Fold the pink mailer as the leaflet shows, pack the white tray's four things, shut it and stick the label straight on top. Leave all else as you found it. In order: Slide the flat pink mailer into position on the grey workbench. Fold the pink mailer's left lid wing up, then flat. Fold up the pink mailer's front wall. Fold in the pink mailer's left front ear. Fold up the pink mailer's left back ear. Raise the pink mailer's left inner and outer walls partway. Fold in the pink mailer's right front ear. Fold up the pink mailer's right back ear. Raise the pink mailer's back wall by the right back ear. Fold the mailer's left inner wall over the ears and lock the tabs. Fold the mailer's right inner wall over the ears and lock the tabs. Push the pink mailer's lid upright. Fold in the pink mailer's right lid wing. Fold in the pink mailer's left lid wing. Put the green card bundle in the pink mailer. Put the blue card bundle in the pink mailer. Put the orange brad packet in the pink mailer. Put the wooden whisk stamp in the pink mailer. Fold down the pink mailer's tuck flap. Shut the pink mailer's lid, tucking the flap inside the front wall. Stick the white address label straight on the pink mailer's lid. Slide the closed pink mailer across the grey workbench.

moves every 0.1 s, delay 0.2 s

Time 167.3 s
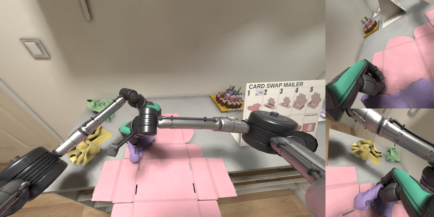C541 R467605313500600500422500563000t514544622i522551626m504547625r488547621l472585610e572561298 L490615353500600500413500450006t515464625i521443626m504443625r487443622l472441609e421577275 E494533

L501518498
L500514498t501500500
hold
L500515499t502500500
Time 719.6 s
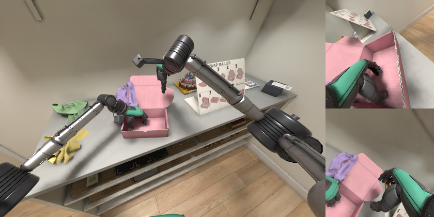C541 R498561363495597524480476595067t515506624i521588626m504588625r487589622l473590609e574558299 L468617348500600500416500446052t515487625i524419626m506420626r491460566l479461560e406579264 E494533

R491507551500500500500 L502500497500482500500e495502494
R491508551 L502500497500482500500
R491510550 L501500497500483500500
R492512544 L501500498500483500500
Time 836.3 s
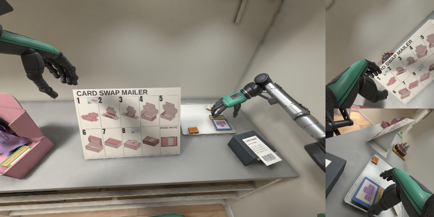C541 R584609357500600500400500496096t515490624i521604625m504605625r487605621l472603603e604562279 L432540317499600500490500401051t515486624i521420625m504419625r487419622l472417609e378543249 E494533

R498514499
R497511499
R493507499
R490503500
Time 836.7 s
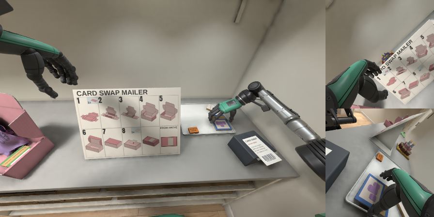C541 R583617356500600500400500495096t515490624i521604625m504605625r487605621l472603603e602564280 L432539317499600500490500401051t515486624i521420625m504419625r487419622l472417609e378543249 E494533

R489503500
R490503500e501500499
R494502499t500502501
hold
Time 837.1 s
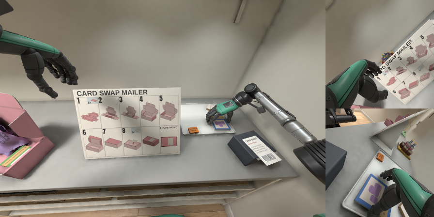C541 R580618356500600500400500495096t515488623i521604625m504605625r487605621l472603603e602565279 L432540317499600500490500401051t515486624i521420625m504419625r487419622l472417609e378543249 E494533

hold
R500500500
Rt500504501i500496501m500497500r500497500l500499501
Rt500507501i500494501m500492500r500494500l500495503
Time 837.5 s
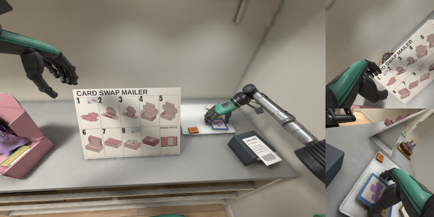C541 R579619356500600500400500495096t515490624i521604625m504605625r487605621l472603603e602565279 L432539317499600500490500401051t515486624i521420625m504419625r487419622l472417609e378543249 E494533

Rt500501500i500494500m500495500l500492504
Rm500495500r500494500l500496502
Rt500505502i500499500m500498500r500495500l500497502
Rt500525503i500489502m500493500
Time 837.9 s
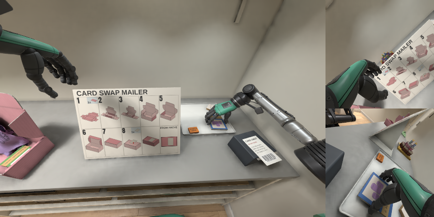C541 R579619356500600500400500495091t515492624i521597625m504598625r487598621l472597606e602565279 L432539317499600500490500401051t515486624i521420625m504419625r487419622l472417609e378543249 E494533

Rt501543501i499479502m500489500r500497500l500497501
Rt501546497i499474501m500486499r500492501
Ri499473501
Rt501543497m500485499
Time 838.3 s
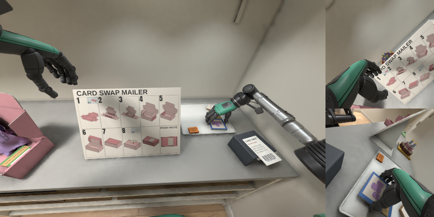C541 R579619356500600500400500495083t516499626i521598626m504597625r487595621l473591608e602565279 L432539317499600500490500401051t515486624i521420625m504419625r487419622l472417609e378543249 E494533

hold
hold
R500488500
R500476500
R499469500500501500500
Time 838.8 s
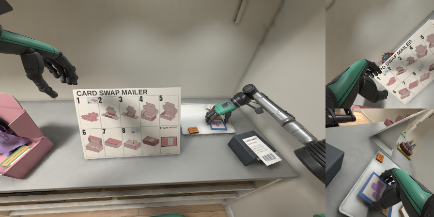C541 R579617356500600500400500494083t516499626i520597626m504596625r487594622l473591609e602565279 L432539317499600500490500401051t515486624i521420625m504419625r487419622l472417609e378543249 E494533

R497469499500503500500t499543497
R490472500500509500500
R484477501500515500500
R481483502500518500500
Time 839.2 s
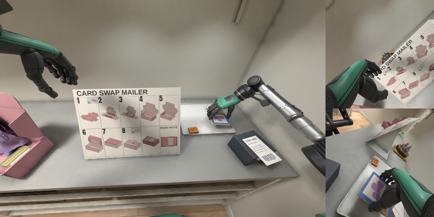C541 R577605356500600500400500500083t516499626i520597626m504596625r487594622l473591609e605562278 L432539317499600500490500401051t515486624i521420625m504419625r487419622l472417609e378543249 E494533

R481487503500519500500
R480491502500519501500
R479491502501519501500
R479491501501519501500
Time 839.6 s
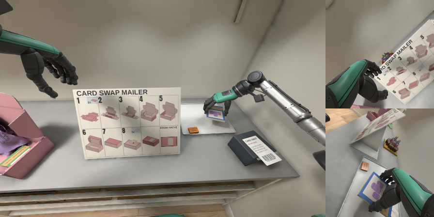C541 R569599357500600500404500527083t516499626i520597626m504596625r487594622l473591609e609562274 L432539317499600500490500401051t515486624i521420625m504419625r487419622l472417609e378543249 E494533

R480491502500520501500t498543497i500474501m501486500r501493500e506496494
R480491501500520500500
R480490500500519500500
R480492496500519500500
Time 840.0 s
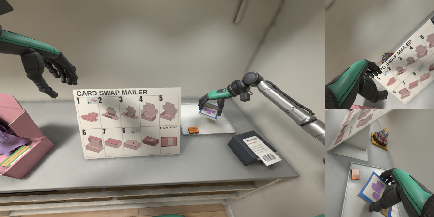C541 R560596358500600500415500553083t515498626i521597626m504596625r487594622l473591609e611561271 L432540317499600500490500401051t515486624i521420625m504419625r487419622l472417609e378543249 E494533

R480492494500519501500
R480491490501519501500
R481491486500519501500t503543497m500484499r500503500
R481492479500519500500
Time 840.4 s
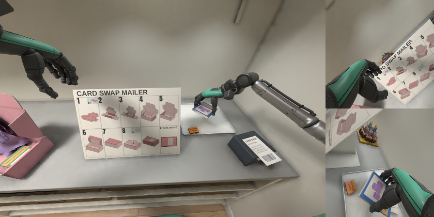C541 R552593356500600500432500574083t513499626i521597626m505597626r488590621l473591608e613561269 L432540317499600500490500401051t515486624i521420625m504419625r487419622l472417609e378543249 E494533

R481493472500519500500
R482494466500519500500
R483494463500519501500t504542498i499473501r500500501
R486495467500516501500
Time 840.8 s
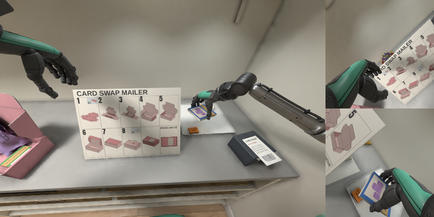C541 R545590345500600500455500589083t513499626i521597626m505597626r488592621l473591608e616559266 L432540317499600500490500401051t515486624i521420625m504419625r487419622l472417609e378543249 E494533

R490496475500512500500t505542498r500499500
R495498486499507500500r500498500
R498499495t504542497r499499500
Rr499503500
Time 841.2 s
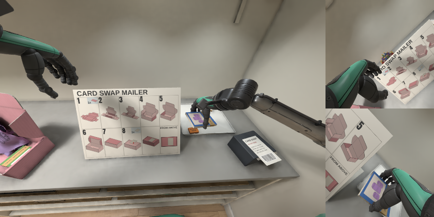C541 R540588335500600501472499596083t516499626i521597626m505597626r488591621l473591608e617559264 L432540317499600500490500401051t515486624i521420625m504419625r487419622l472417609e378543249 E494533

hold
hold
Rt501542497m500485499r501497500 B493503495
Rr501493501 B482509485
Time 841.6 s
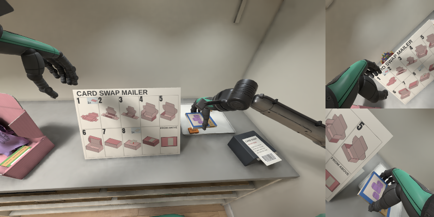C541 R540588334500600500472500596083t516499626i521597626m504596626r487593621l473592608e617559264 L432540317499600500490500401051t515486624i521420625m504419625r487419622l472417609e378543249 E494533

B469516475
Rr500500501 B460521467
Rr500505500 B453524463
B452525461
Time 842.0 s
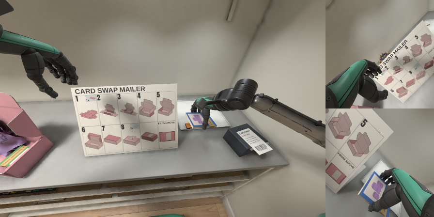C541 R540588334500600500472500596083t516499626i521597626m504597626r487590622l473592608e616559263 L432540317499600499490499401051t515486624i521420625m504419625r487419622l472417609e378543248 E494533

Rt501542497r500501500 B454524462
Rr500495500 B461520467
B470515476
B483508486
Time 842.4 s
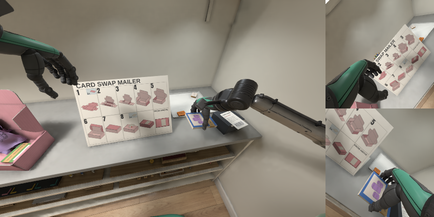C541 R540588335500600500472500596083t516499626i521597626m504596626r487592622l473592608e617559265 L432539317499600500490500401051t515486624i521420625m504419625r487419622l472417609e378543250 E494533

Rr500503500 B493504495
B499505499
B499509499
B498514498
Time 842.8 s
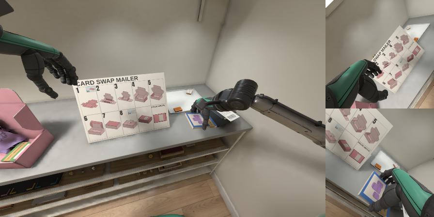C541 R540588334500600500472500596083t516499626i521597626m504597626r487591622l472592608e616559264 L432540317499600500490500401051t515486624i521420625m504419625r487419622l472417609e377543248 E494533

Rr501499500 B496520498
Rr501497500 B495525498
B495529497
Rr500500501 B495534496
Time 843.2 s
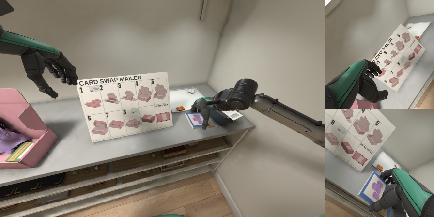C541 R540588335500600500472500596083t516499626i521597626m504597626r487591622l472593608e616559264 L432539317499600500490500401051t515486624i521420625m504419625r487419622l472417609e378543249 E494533

Rr500502500 B494538495
B493542495
Rr500499500 B492546495
Rr500501500 B491550494
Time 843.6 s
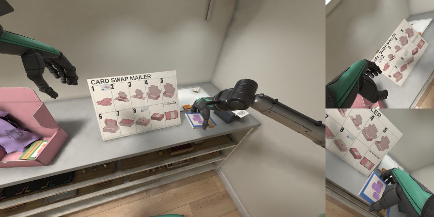C541 R540588334500600500472500596083t515499626i521597626m504597626r488591622l472593608e616559264 L432540317499600500490500401051t515486624i521420625m504419625r487419622l472417609e378543248 E494533

B491552493
B491555493
B491557493
B490558493
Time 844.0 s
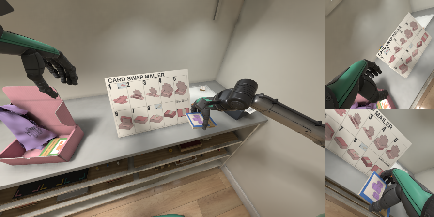C541 R540588334500600500472500596083t515499626i521597626m504597626r488591622l472593608e616559264 L432540317499600500490500401051t515486624i521420625m504419625r487419622l472417609e378543249 E494533

B490559493
B489561493
B489562493
B489561493
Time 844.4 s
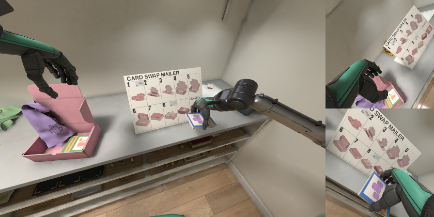C541 R540588334500600500472500596083t515499626i521597626m504597626r488591622l472593608e616559264 L432540317499600500490500401051t515486624i521420625m504419625r487419622l472417609e378543249 E494533

B490560493
B490560493
B490559493
B491556493
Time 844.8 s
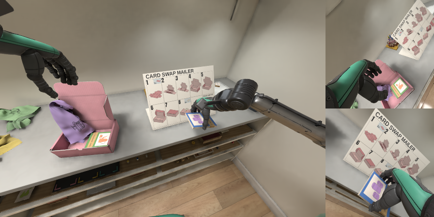C541 R540588334500600500472500596083t515499626i521597626m504597626r488591622l472593608e617559264 L432540317499600500490500401051t515486624i521420625m504419625r487419622l472417609e378543249 E494533

B491554493
B491552494
B491549494
Rt501541498 B493545495
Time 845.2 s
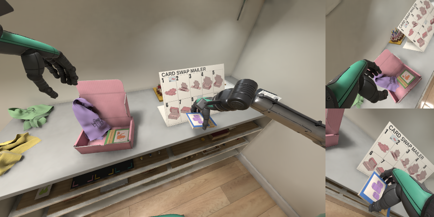C541 R540588334500600500472500596083t515499626i521597626m504597626r488591622l472593608e617559264 L432540317500600500490500401051t515486624i521420625m504419625r487419622l472417609e378543249 E494533

B493541495
B494537495
B494533496
B495528497
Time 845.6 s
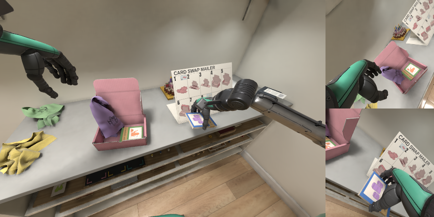C541 R540588334500600500472500596083t515499626i521597626m504597626r488591622l472593608e617559264 L432540317500600500490500401051t515486624i521420625m504419625r487419622l472417609e379543249 E494533

B496523497
B497518497
B497514498
B498508499
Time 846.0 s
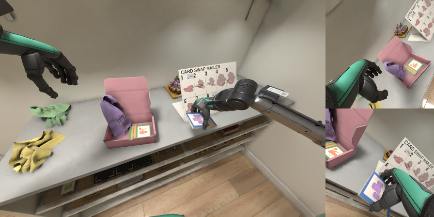C541 R540588334500600500472500596083t515499626i521597626m504597626r488591622l472593608e617559264 L432540317500600500490500401051t515486624i521420625m504419625r487419622l472417609e379543249 E494533

hold
hold
hold
hold
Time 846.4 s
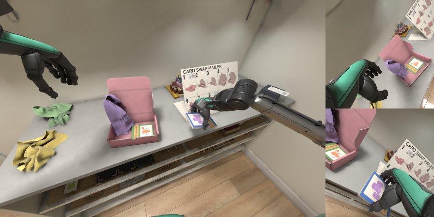C541 R540588334500600500472500596083t515499626i521597626m504597626r488591622l472593608e617559264 L432540317500600500490500401051t515486624i521420625m504419625r487419622l472417609e378543249 E494533

hold
hold
hold
hold
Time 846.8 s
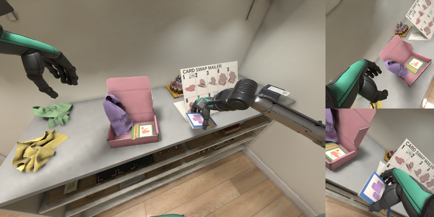C541 R540588334500600500472500596083t515499626i521597626m504597626r488591622l472593608e617559264 L432540317500600500490500401051t515486624i521420625m504419625r487419622l472417609e378543249 E494533

R487500499
R471500497
R456500496500501500500
R448501496
